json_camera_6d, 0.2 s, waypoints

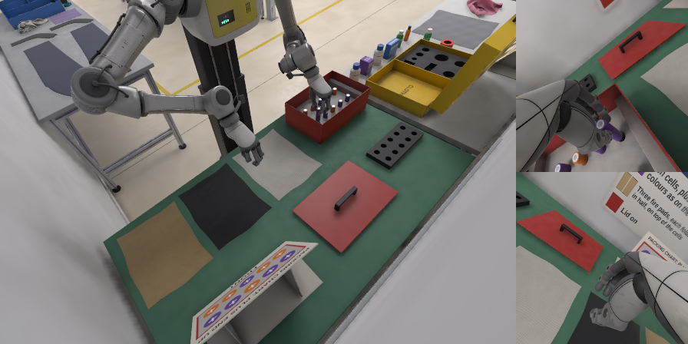R -21 -54 959, 11 60 79, 65 55 -52, 30, tips 15 27 134, 26 73 135, 6 74 135, -11 43 71. L 263 -271 1165, 11 60 79, -65 -56 52, 12, tips 16 -37 134, 26 -65 135, 7 -65 134, -11 -47 60. Base. Camera 1727, -11 -60 -79
{"right": {"position": [-0.021, -0.054, 0.959], "rotation": [0.750, -0.572, 0.331, 0.651, 0.554, -0.519], "gripper": 0.030, "thumb": [0.015, 0.027, 0.134], "index": [0.026, 0.073, 0.135], "middle": [0.006, 0.074, 0.135], "ring": [-0.011, 0.043, 0.071]}, "left": {"position": [0.263, -0.271, 1.165], "rotation": [-0.751, 0.574, -0.326, -0.650, -0.558, 0.516], "gripper": 0.012, "thumb": [0.016, -0.037, 0.134], "index": [0.026, -0.065, 0.135], "middle": [0.007, -0.065, 0.134], "ring": [-0.011, -0.047, 0.060]}, "base": [0.000, 0.000, 0.000]}

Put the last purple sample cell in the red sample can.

{"right": {"position": [-0.021, -0.053, 0.959], "rotation": [0.751, -0.571, 0.332, 0.651, 0.554, -0.518], "gripper": 0.030, "thumb": [0.014, 0.027, 0.134], "index": [0.026, 0.073, 0.135], "middle": [0.006, 0.074, 0.135], "ring": [-0.011, 0.043, 0.071]}, "left": {"position": [0.263, -0.271, 1.165], "rotation": [-0.751, 0.574, -0.326, -0.650, -0.558, 0.515], "gripper": 0.000, "thumb": [0.014, -0.060, 0.124], "index": [0.024, -0.051, 0.130], "middle": [0.006, -0.056, 0.130], "ring": [-0.011, -0.047, 0.060]}, "base": [0.000, 0.000, 0.000]}
